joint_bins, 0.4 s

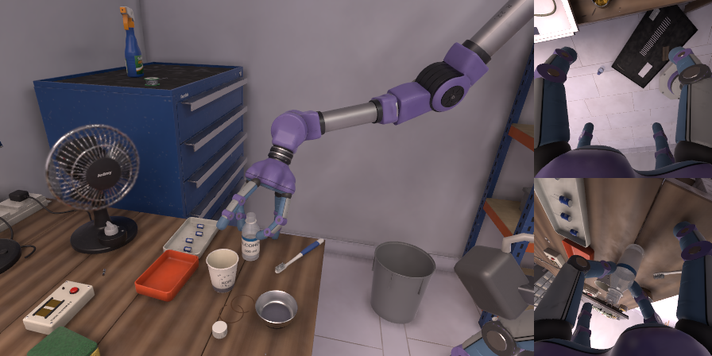R joints 23 19 55 -154 65 22, 713 -393 682, 48 27 -83, -48 87 0, 37, tips 0 -29 177, 116 0 176, 0 27 176, -116 0 177. L joints 49 0 55 48 -131 138, 736 258 892, 0 0 -100, 0 -100 0, 195, tips 0 110 179, 110 0 179, 0 -110 179, -110 0 179. Camera 947 247 1132, -35 -84 -41, -93 38 2

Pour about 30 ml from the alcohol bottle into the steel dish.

128 128 128 128 128 128 58 128 119 131 129 128 127 128 139 132 128 128 128 128 128 128 128 128 128 255 128 128 128 128 128 128 128 128 128 128 128 128
